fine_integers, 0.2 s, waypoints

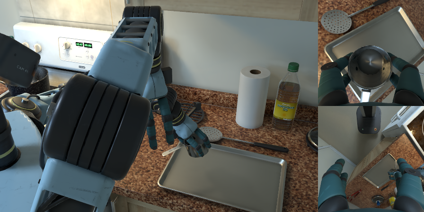R 347 38 383, 0 0 -100, 0 100 0, 112, tips 19 -66 131, 19 66 131, -19 66 131, -19 -66 131. L 578 234 97, 48 -8 -87, 16 -97 18, 62, tips 19 37 131, 19 -41 131, -19 -40 131, -19 38 131. Camera 155 -510 797, 31 79 -54, 92 -39 -4
34739,3763,38328,4,-31406,31,11170,1857,-6584,13116,1857,6568,13122,-1857,6568,13122,-1857,-6568,13122,57807,23401,9700,28947,3078,7319,6157,1891,3694,13062,1857,-4083,13081,-1857,-4037,13114,-1857,3778,13106

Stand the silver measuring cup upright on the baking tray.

34715,3786,38332,5,-31410,3,11170,1857,-6583,13116,1857,6567,13123,-1857,6567,13123,-1857,-6567,13123,58913,20560,5958,30691,1418,6213,4710,1871,2573,12920,1857,-2411,12911,-1857,-2318,12918,-1857,2121,12837
